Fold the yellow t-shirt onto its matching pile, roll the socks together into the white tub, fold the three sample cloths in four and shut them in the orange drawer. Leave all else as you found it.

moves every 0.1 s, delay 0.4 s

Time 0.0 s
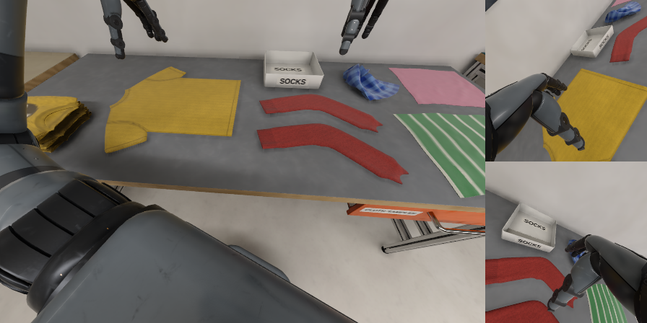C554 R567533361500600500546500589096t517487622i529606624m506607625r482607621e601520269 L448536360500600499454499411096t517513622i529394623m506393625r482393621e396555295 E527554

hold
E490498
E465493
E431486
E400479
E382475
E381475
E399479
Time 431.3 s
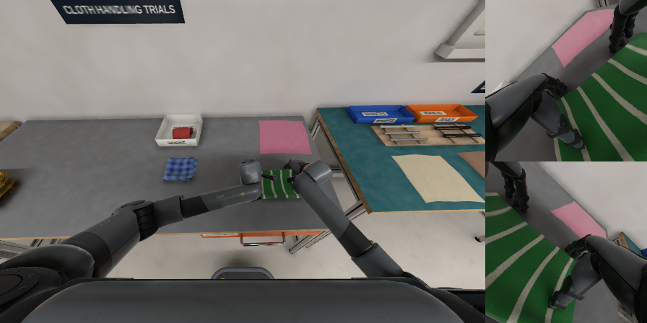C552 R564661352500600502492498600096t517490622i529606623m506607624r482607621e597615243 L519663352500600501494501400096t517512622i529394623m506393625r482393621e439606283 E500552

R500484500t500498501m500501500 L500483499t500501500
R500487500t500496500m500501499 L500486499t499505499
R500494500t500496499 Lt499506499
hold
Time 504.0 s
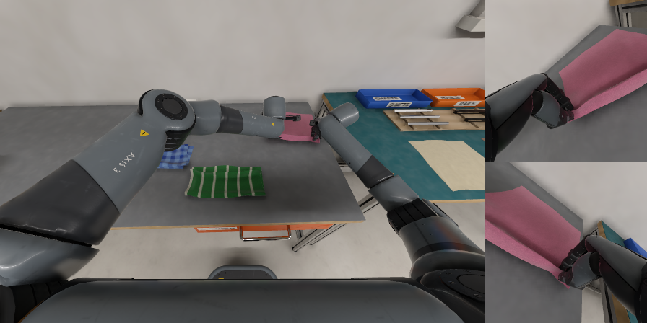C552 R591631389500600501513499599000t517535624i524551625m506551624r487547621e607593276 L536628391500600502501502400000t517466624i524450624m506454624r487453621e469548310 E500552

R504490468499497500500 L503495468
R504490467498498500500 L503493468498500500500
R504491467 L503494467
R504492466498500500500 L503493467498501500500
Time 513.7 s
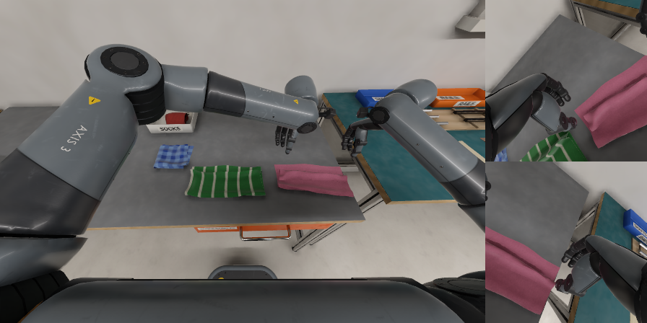C552 R603607346495594466513535593037t517520623i526573624m506573624r485573621e628575255 L547610351497594465491465407036t517479623i526427625m506427625r485427621e464532310 E500552

R498510488508500499500t500503500i500497500r500497500 L502510485509498499500t500497499i500502499m500502499
R497513486509499499500i500497500 L502512484509498499500t500499500i500501500m500501500e501493498
R496515486509499499500t500499500i500501500m500500501 L502514483509498499500t500497500i500502500m500502500e504497499
R496516485509499499500t500504499i500499500m500499500 L503515482509499499500t501491498i500506499m500503499e507500499
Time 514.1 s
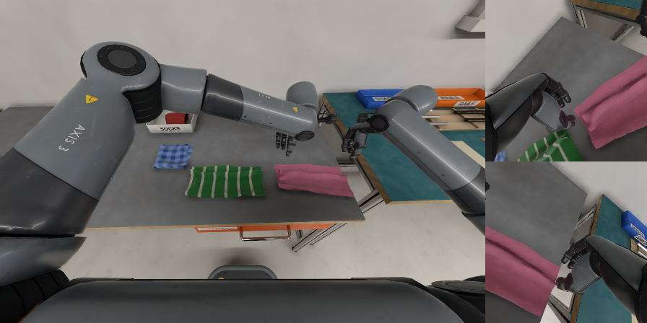C552 R603609344496596471513529595029t517524623i526570624m506569624r485569621e629576252 L548612348498595470492470405026t517474623i525432625m506432625r486432621e463531310 E500552

R496517485508499499500t500501500 L504516483509499499500t500501500i500500501m500501500e509502499
R496517486508499499500t500503500i500499500 L504517484508498500500i500498501m500499501e510505499
R496518486507499499500t500507498i500496499m500497499 L503518485507498500500m500498501
R496518487506499499500t500499500i500501500m500501500 L503518486507499500500i500499500m500499500
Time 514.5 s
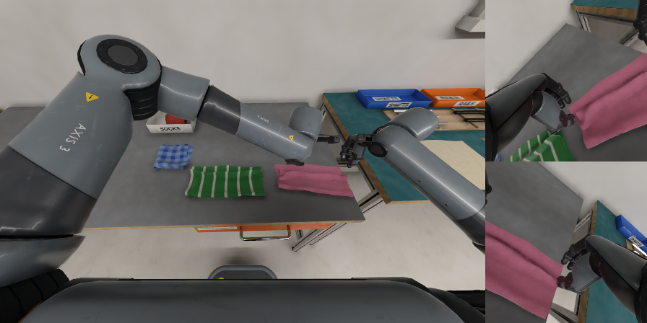C552 R601615339498599484512516598025t517526623i526569624m506567625r486567621e630579240 L549617341500599484495484401020t517471623i525434624m506434625r486433621e464530310 E500552

R496517488506499499500t500503500i500498500m500499500 L503516488506499499500
R497516490505500500500t500496502i500501501m500502501 L503516489504500499500
R498513492503500500500t500501500m500499500 L502513491503500500500
R498508495t500497500i500500501m500501500 L501508495
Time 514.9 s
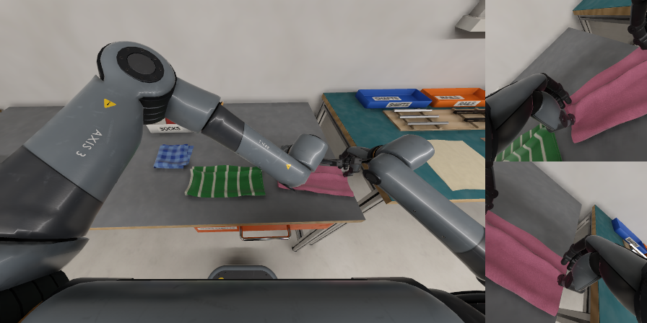C552 R600622333500600495511505599017t517532622i525566624m506564624r486567621e628583227 L550625335500600495497495400022t517472623i525434625m506434625r486433621e468531309 E500552

Rt500498500i500499500 L501502499501500500500
hold
hold
R500501500 L499502499
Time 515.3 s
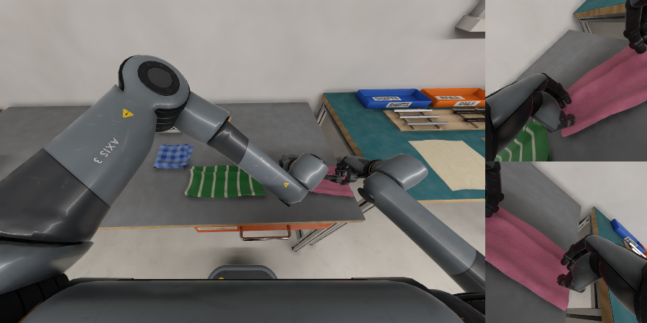C552 R599628330500600502510498599020t517530623i525567625m506565625r486567621e624586219 L551631331500600501497501400022t517473623i525434625m506434625r486433621e471535309 E500552

R500504499 L499504498
R500505498 L500505497
R500506498501499500500 L500505497
R500505498 L500505498
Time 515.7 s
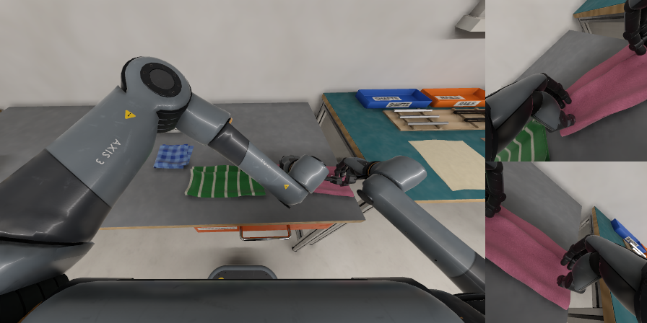C552 R599629329500600501510499599022t517528623i525566625m506566624r486567621e624587218 L552631331501600502497502400022t517473623i525434625m506434625r486433621e472536309 E500552

R500504498 L500505498
R500503499
hold
hold
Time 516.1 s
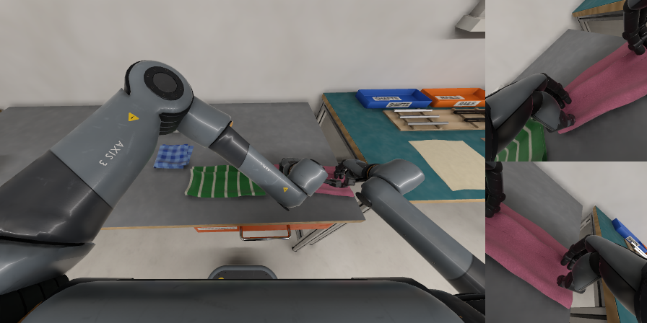C552 R599631329500600502510498600022t517528623i525566625m506566624r486567621e623587217 L552633330500600502497502400022t517473623i525434625m506434625r486433621e472537309 E500552

hold
R499501500 L500501500
R499504500 L500504500
R500507500 L500507500
R500508500 L500508500
R500507500 L500507500
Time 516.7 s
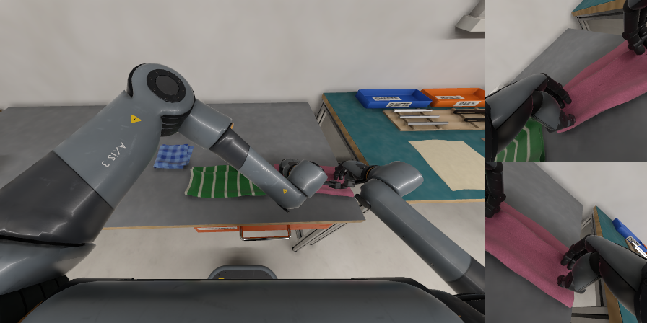C552 R599632328500600502509498600022t517528623i525566625m506566624r486567621e623587216 L552634329500600502497502400022t517473623i525434625m506434625r486433621e473538309 E500552

R500507500 L499507500
R500507499 L499507500
Ri500501500 L499506500499500501500t500500501
hold
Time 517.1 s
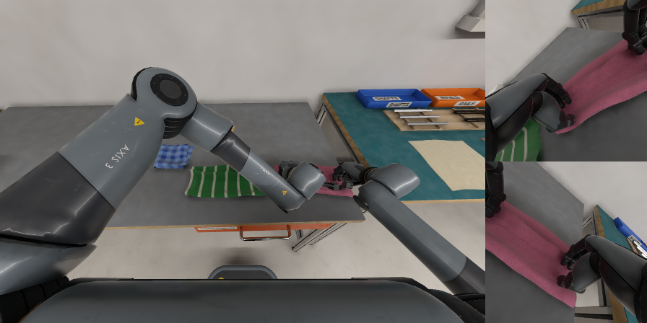C552 R599635328500600502510498600022t517528623i525566625m506566624r486567621e623588216 L552637329500600502497502400022t517473623i525434625m506434625r486433621e473540309 E500552

L500505501
R501506500t500499501
Rt500498501
R501505500 Lt499501500
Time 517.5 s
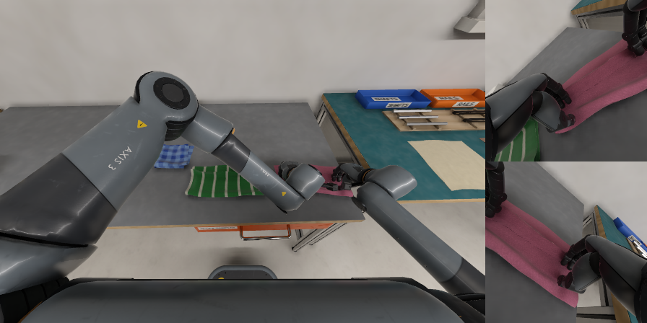C552 R599636329501600503509497600021t517529623i525566624m506566624r486567621e622589217 L552637330501600502497502400022t517472623i525434625m506434624r486433621e474541310 E500552

L499504500
Ri500501501m500501501 Li500500499
Rt501498500
hold
Rt501497500
hold
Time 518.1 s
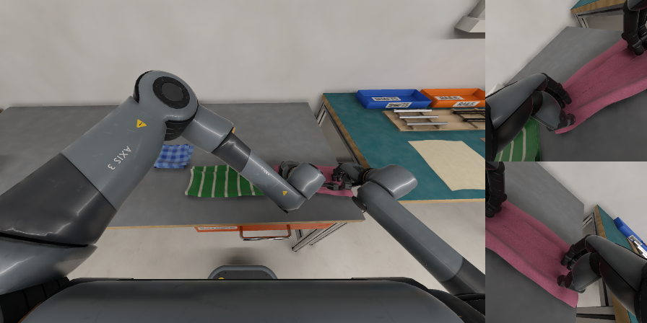C552 R599635329500600503509497600021t517528624i525566624m506566624r486567621e622589217 L552637330500600502497502400021t517472624i525434625m506434624r486433621e474541310 E500552

Rt500492500i501507500m500507500r500505500 L500504501t499509500i501494501m500493500r499494500
R501505502t500485500i501514500m500514500r499510500 L500504503t499516500i501489501m500486500r499489500
R501505503t500477500i502522500m500522500r499515500 L500504503t499524499i502483500m500479499r499485500
R501505503t500471499i503527498m500526499r499517500 L499505503t500530498i502478499m500475498r498483500
R501506502t501466497i503529496m500528497r498517500 L500505503t500534496i503474498m500473497r499484500
R501506502t501464494i503528495m500528496r499515500 L500504502t501534494i503472497m500479499r499484499
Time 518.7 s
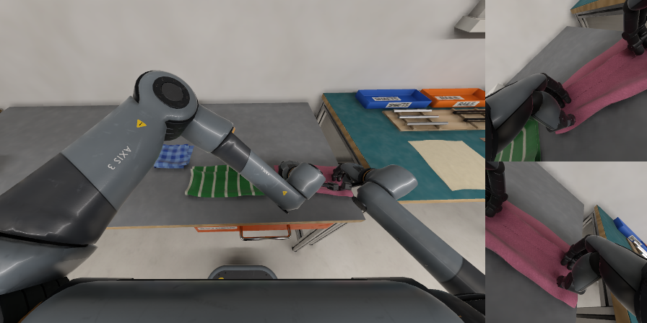C552 R599635329500600503509497600025t517526623i525567624m506568624r485569621e622589216 L552637330500600502497502400027t517474623i526431624m506431624r485430621e474541309 E500552

R501504502t501471492i501513499m500515499r499514500 L500503502t501530491i502479496m500480499r499486500
R501502503t501481492i500500502m500504502r499513500 L500502503t501512496i501487495m500485499r499486500
R500502503t500493496i500496502m500497503r499509500 L500503504t500494503i500500499m500490499
R500503503t499507503i500497501m500496502r500505500 L500503503t500487506i500503501m500497500
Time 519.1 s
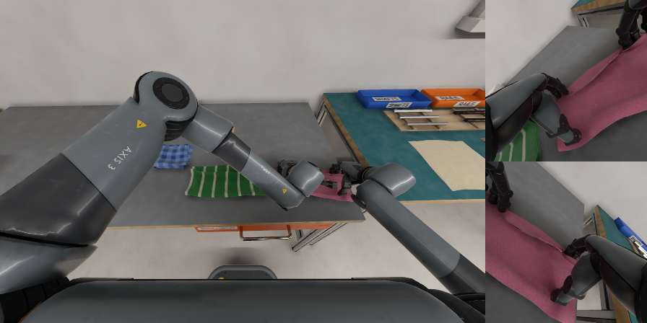C552 R599636330500600502509498600091t517494622i529601622m506600623r484591621e623589218 L552638331500600501497501400088t516507621i528403624m506400622r484410621e474541309 E500552

R500504503t499514507m500497502 L500502503t500489505i500504502m500501501
R500505504t499513506m500497501r500501500 L500503504i500503501m500503502
R500505504t499508503m500498501 L500504504t500496501i500503501m500505502
R501506504t500508503 L500505505t500496501m500505502
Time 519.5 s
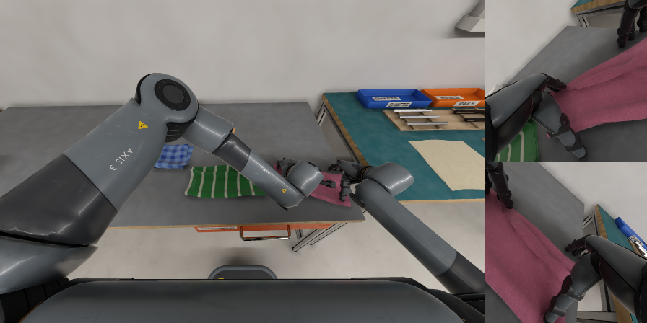C552 R599636331501600503510497600096t518472615i529606623m506609624r482606621e622590219 L552639333500600502497502400096t517521618i529390622m506382622r482394621e474542309 E500552

R501506504t500509503 L500505505m500506502
R501506504t500509503 L500506504t499497502m500506502
R501506504m500502500 L500506504m500506501
R502506505t501508503 L500506504t500497501m500506501
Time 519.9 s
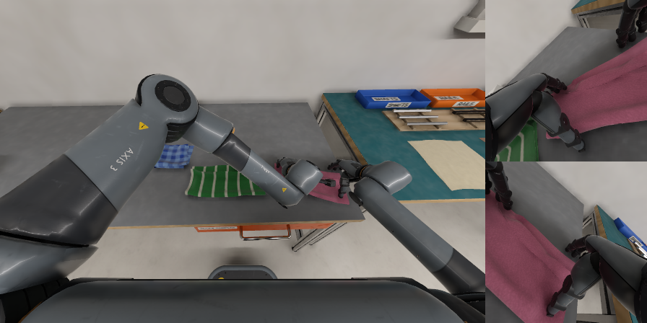C552 R599636333501600503510497599096t517482620i529606623m506606625r482607621e623591221 L552638334500600503497503400096t517514621i529394623m506386623r482393621e474542310 E500552

R502506505m500503500 L500506505t500496501
R502505504t502508502 L499505505m500505502
R501505504t502508502 L499505505i500499500
R501505505t502508502 L500506505
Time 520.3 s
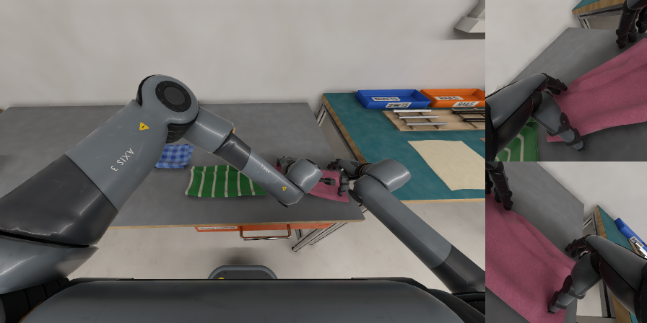C552 R599636334501600503509497600096t516485621i529606623m506605625r482607621e623591222 L552638336500600503497503400096t517514622i529395624m506391624r482393621e474542310 E500552

R501505505 L500506504
R501505505t501506502 L499506504m500500501
R501505505 L499506504
R501506505t501505502 L499506504m500499500
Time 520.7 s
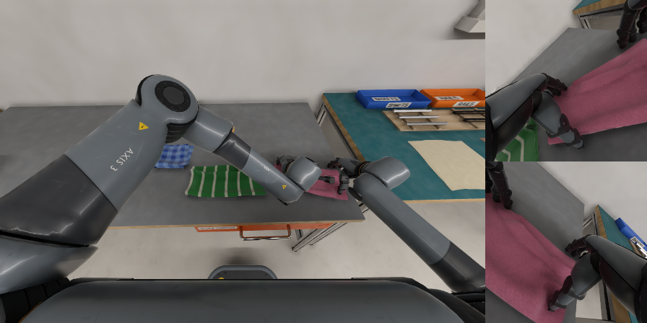C552 R599636336500600502509498600096t517488622i529606623m506607625r482607621e623591224 L552638337500600504497504400096t517511622i529394624m506395625r482393621e474542310 E500552

R501505504 L500505504m500499500
R501505504 L500505505m500499500
R501505504 L500505505m500499500
R501505504 L499506504
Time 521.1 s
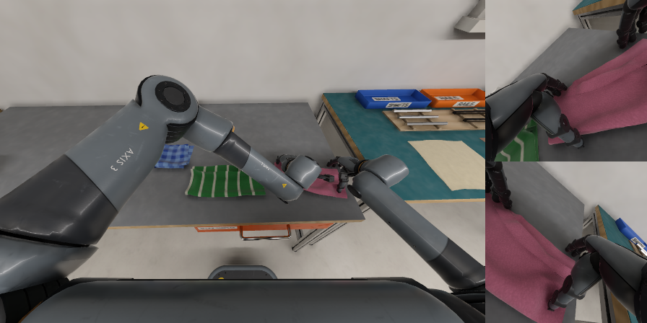C552 R600636337500600502509498600096t517488622i529606623m506608625r482607621e623591225 L552638338500600504497504400096t517511622i529394624m506395625r482393621e474543310 E500552

R501505504 L499505504t501499500
Lm500499501
L500505502
hold
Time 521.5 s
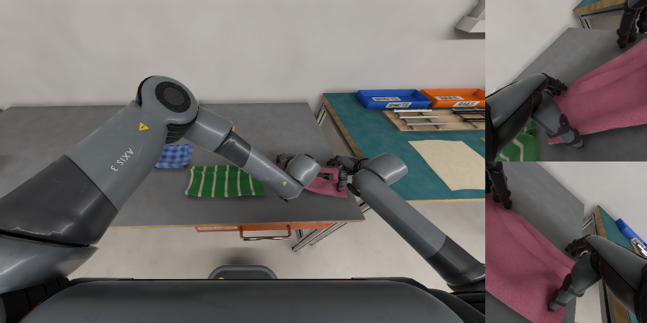C552 R600636338500600502509498600096t517487622i529606623m506608625r482607621e623591227 L552638340500600503497503400096t517511622i529394624m506393624r482393621e473543310 E500552

Rm500500499 Lt500498500
Lt500497500m500501501
Lm500502501
R501505501
Rm500500501 Lt500499500
hold
Lm500503500
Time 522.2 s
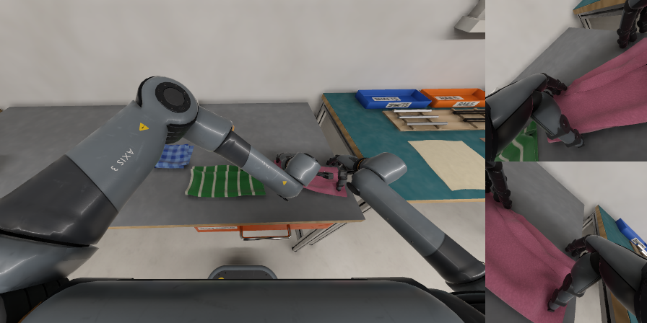C552 R600636339500600502509498600096t517487622i529606623m506607624r482607621e623591227 L552638340500600503497503400096t517509622i529394624m506391625r482393621e473543310 E500552

hold
Rt501505502
hold
Lm500503501
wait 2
Lm500504501
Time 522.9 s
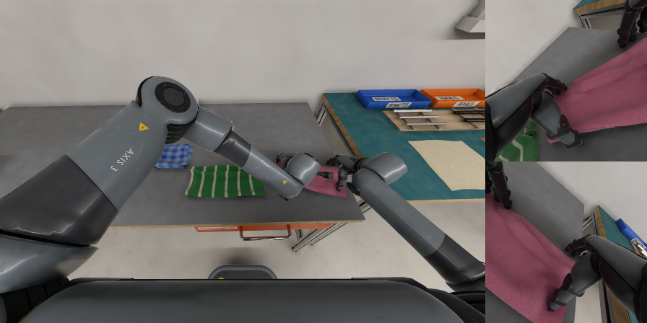C552 R600636339500600502509498600096t517487622i529606623m506607625r482607621e623591227 L552638340500600503497503400096t517509622i529394624m506392624r482393621e473543310 E500552

hold
R501503501 L500503500m500504502
R501497501m500499499 L500497500
R501489501 L500489500t500501501
R500481500t500501501 L499482500t500504501
R499477498t499496499m500501501 L498478499m500499499
R499477497500501500500t499495499m500501501 L497478497499501500500m500497499e494483500
R500479494 L496480497499503500500t500501500
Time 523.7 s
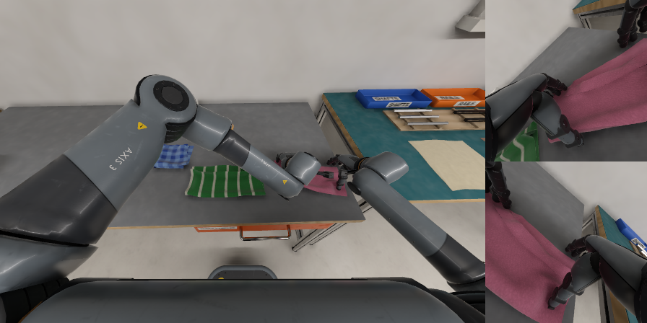C552 R600635338500600502509498600096t518491623i529606623m506606624r482607621e623591226 L552637340500600502497502400096t518508622i529394624m506395625r482393621e473542309 E500552

R499482491499502500500 L494482497499505500500
R499484490499502500500 L492484495498505500500
R499485490499502500500 L491485495498505500500
R499489491 L492489496499505500500
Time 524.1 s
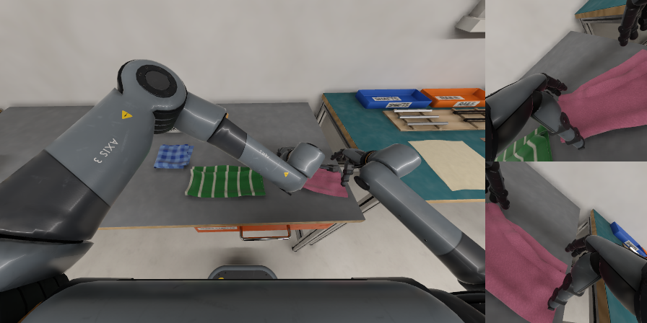C552 R600626338500600502510498599096t517489622i529606623m506607625r482607621e625588226 L551628339500600501496501400096t517512622i529394624m506394625r482393621e470537310 E500552

R499495495499501501500 L496495498
hold
L501501500499500501500
hold
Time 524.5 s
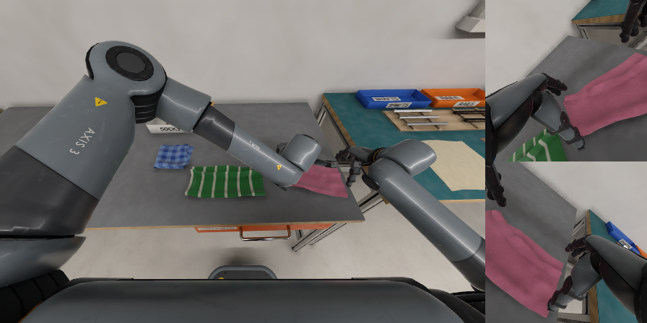C552 R599619333500600501513499599096t517487622i529606623m506607625r482607621e626586224 L548621337500600499488499401096t517513622i529394624m506393625r482393621e464531310 E500552

hold
hold
hold
hold
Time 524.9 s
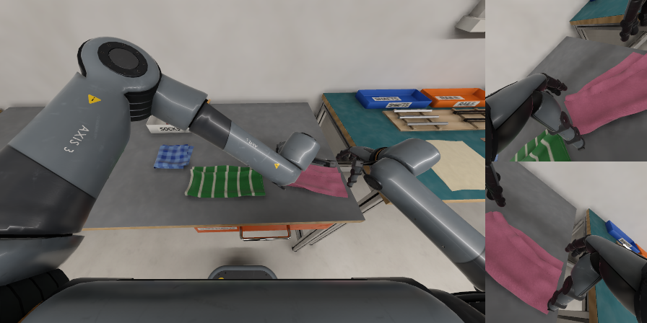C552 R599618332499600500514500599096t517487622i529606623m506607625r482607621e626586223 L547621337500600498487498401096t517513622i529394624m506393625r482393621e462530310 E500552

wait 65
R500501499t500507502i500495502m500498500r500498500 L499501500t500496501i500501500m500502499r500501500
R500502498t500514502i499487502m500493500r501493500 L499502499t499491502i499507501m500507500r501507500
R499503497t500518502i498484502m500488500r501488500 L500503499t499486502i499511501m500512500r501511500
R499503496i499488500m500489500r501489500 L500504499500501500500t500488501i499514501m500512500r501511500
R499504496t500511500i499490500m500489500r501488500 L500504499i499512500m500512500r501511500
R499505496t500511500i499490500m500488500r501488500 L499504499501501500500i499511500m500512500r501511500
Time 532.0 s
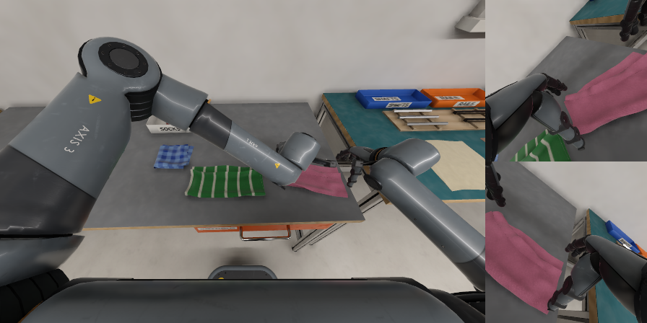C552 R599619332499600500514500599096t517488622i529605623m506607625r482607621e626586223 L547621337500600498487498401096t517512622i529395624m506394625r482394621e462530310 E500552

R499505496500500499500t500512500i499489500m500488500r501488500 L499505499501501499500i499510500m500512500r501511500
R500505496t500510500i499490500m500488500r501488500 L500505498500502499500t500498498i499511500m500512500r501511500
R499505496t500502500i500495500m500489500r501490500 L500505498t500492499i499511500m500512500r501512500
R499505496t500501500i500496500m500494500r500495500 L500505499500501500500t500490500i499511500m500512500r501512500e503498499
